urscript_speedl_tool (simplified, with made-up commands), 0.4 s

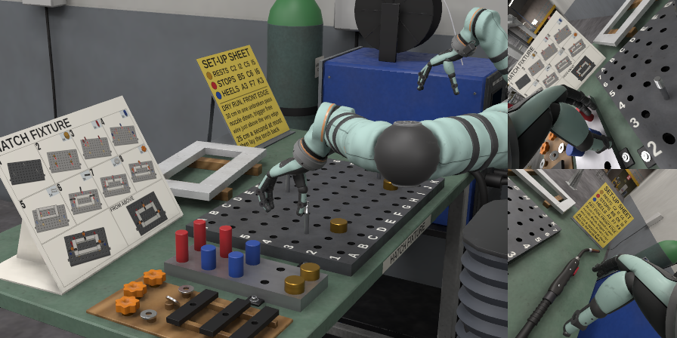R 486 434 1976, 0 100 0, -82 0 57, 81, tips 13 -10 103, 18 89 104, 3 90 105. L 59 527 1355, 0 100 1, 90 1 -44, 48, tips 12 -9 105, 18 -70 106, 3 -70 105. Base. Camera 623, 0 32 95, 100 0 0

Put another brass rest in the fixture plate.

right: speedl(in_tool([0.000, 0.000, 0.000, 0.00, 0.00, 0.00]), a=5)
right: rq_move(0)
right: set_thumb([0.000, 0.000, 0.000])
right: set_index([0.000, 0.000, 0.000])
right: set_middle([0.000, 0.000, 0.000])
left: speedl(in_tool([-0.192, 0.110, 0.015, -0.01, -0.01, -0.52]), a=5)
left: rq_move(100)
left: set_thumb([0.000, 0.000, 0.000])
left: set_index([0.000, 0.000, 0.000])
left: set_middle([0.000, 0.000, 0.000])
set_base([0.000, 0.000, 0.000])
